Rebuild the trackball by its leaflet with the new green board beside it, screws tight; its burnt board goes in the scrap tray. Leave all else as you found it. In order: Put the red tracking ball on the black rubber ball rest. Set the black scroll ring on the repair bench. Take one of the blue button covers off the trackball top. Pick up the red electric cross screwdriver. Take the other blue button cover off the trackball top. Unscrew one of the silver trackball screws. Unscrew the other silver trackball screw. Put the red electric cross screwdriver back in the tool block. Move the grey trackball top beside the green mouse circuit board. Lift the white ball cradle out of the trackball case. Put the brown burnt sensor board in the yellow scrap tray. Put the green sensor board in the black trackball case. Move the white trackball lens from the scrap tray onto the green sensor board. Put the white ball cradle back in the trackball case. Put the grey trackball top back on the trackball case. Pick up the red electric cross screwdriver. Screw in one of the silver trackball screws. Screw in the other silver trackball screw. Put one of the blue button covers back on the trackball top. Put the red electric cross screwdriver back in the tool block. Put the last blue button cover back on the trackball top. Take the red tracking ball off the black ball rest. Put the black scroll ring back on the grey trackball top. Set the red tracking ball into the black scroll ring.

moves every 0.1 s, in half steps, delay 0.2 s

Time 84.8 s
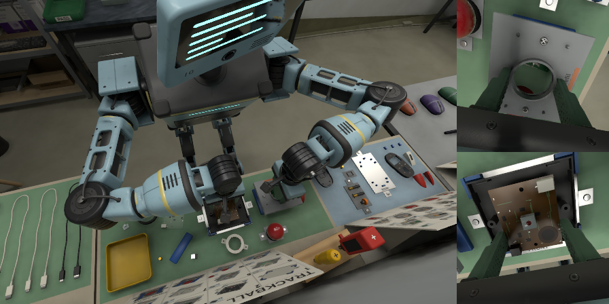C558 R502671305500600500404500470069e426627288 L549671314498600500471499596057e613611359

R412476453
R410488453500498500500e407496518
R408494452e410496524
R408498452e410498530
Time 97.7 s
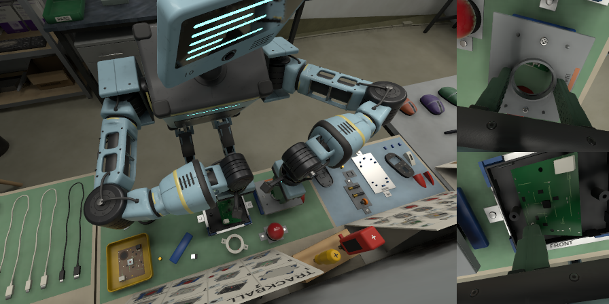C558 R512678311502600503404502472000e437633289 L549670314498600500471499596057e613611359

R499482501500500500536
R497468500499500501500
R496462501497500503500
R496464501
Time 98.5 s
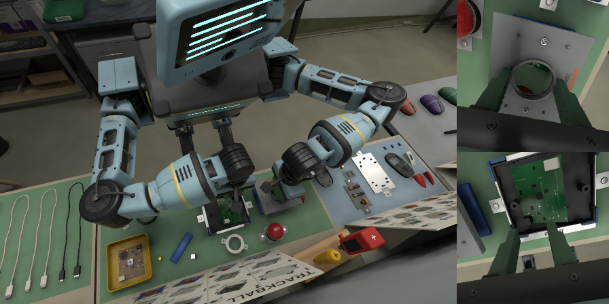C558 R510669311500600500404500471036e438627289 L549670314498600500471499596057e613611359

R500500500
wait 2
R498502486498500507496e503480500 L515500505
R497504470494500517500e513460502 L531498509
R497506456491500525500e528448507 L535496511
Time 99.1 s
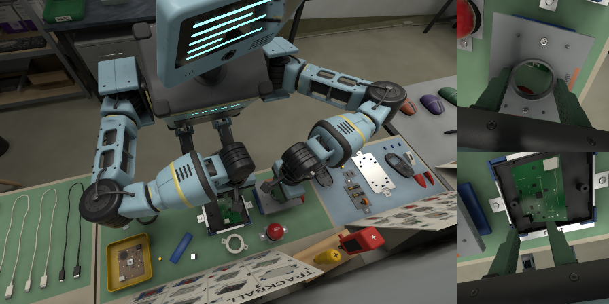C558 R510668311499600500404499471035e439625289 L549671314498600500471499596057e613612360

R493506449491500531500e538446511 L529496508
R491506443491500531500e543450514 L518498505
R492504445491500531500e543458514
R494504456491500525500e542470516
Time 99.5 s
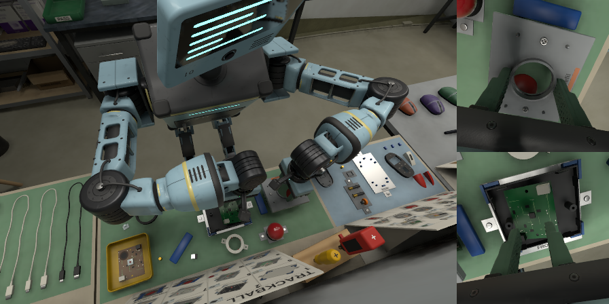C558 R509670301479598494407479471032e446614291 L556670316498600500471499596057e617612365

R497502470494500517500e531478512
R498500483497500508500
hold
hold
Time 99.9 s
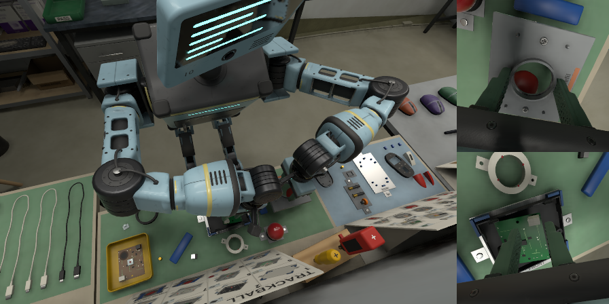C558 R508670293464593489411462473032e452609293 L556670316498600500471499596057e617612365

hold
hold
R494516500e497496500
R489530500e496488501
R490528498
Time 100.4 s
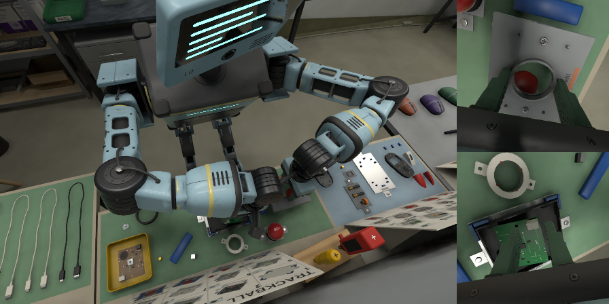C558 R508671293464593489412462473032e452609293 L556670316498600501471499596057e617612365

R493516498499498499500
R496508498
R499504499500500500500
hold
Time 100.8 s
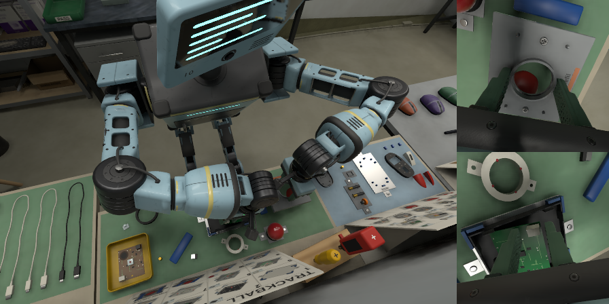C558 R506676293464593489412462472032e450609293 L556670316498600500471499596057e617612365

R500500500500500500468
hold
hold
hold
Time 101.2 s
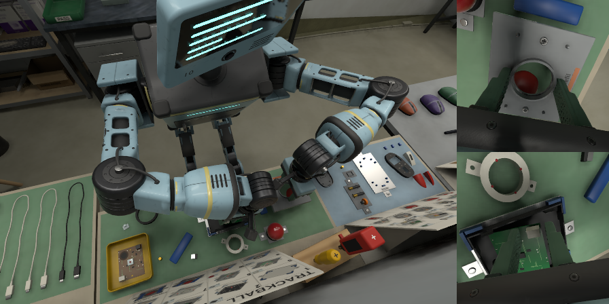C558 R506676292464593489412462473024e450609293 L556670316498600501471499596057e617612365

hold
hold
R497494500
R494488500
R494490500503500492500
